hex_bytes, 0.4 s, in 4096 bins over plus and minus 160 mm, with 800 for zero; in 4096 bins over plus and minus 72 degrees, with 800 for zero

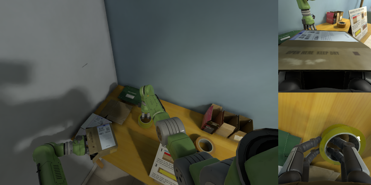R 46 799 520, -1 100 -1, -2 -1 -100, 10, tips 18 -14 146, 18 12 145, -18 13 145, -18 -13 146. L -197 682 281, 86 35 37, 37 5 -93, 105, tips 18 59 149, 18 -62 151, -18 -62 151, -18 60 152. Base. Camera 837, 0 73 69, 100 0 0

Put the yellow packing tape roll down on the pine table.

8087FA85E800800800E8F8006678E27CDA2A9A97CDA1B9767CD5E095F81787680485F8FD78F0007FF8147FB800800800800800800800800800800800800
